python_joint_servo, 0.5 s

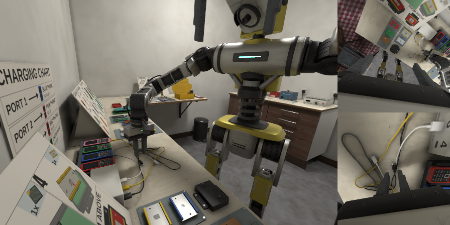R joints 38 51 -54 101 59 -88 -42, 412 -268 51, 0 0 -100, 99 -12 0, 23. L joints 128 16 -104 75 -54 98 -123, 449 57 447, 0 0 -100, 0 -100 0, 110. Torso joints 475. Base. Camera 736 181 380, -71 -65 -28, -68 73 2
right.servo_j([0.665, 0.885, -0.941, 1.768, 1.029, -1.543, -0.735])
right.gripper.move(0.023)
left.servo_j([2.239, 0.284, -1.810, 1.316, -0.945, 1.703, -2.144])
left.gripper.move(0.110)
torso.move(0.475)
base.move(0.000, 0.000, 0.000)

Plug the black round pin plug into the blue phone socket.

right.servo_j([0.584, 0.933, -0.956, 1.863, 0.883, -1.412, -0.671])
right.gripper.move(0.015)
